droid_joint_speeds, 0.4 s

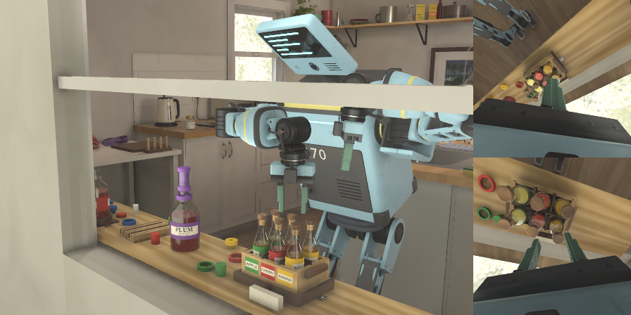R joints 113 -8 -89 75 92 -91 54, 443 126 237, -2 1 -100, -48 88 2, 48. L joints 130 59 -81 135 -70 94 -153, 338 216 350, 7 -8 -99, 78 62 0, 0. Torso joints 442. Base. Camera 1445 916 599, -70 -70 -18, -71 71 0

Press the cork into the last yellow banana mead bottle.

[0.02, 0.58, 0.04, 0.91, 0.14, -0.08, 0.42, 0.57, -0.18, -0.33, -0.18, -0.29, -0.29, -0.07, 0.14, 1.00, -0.001, 0.000, 0.000, 0.000]
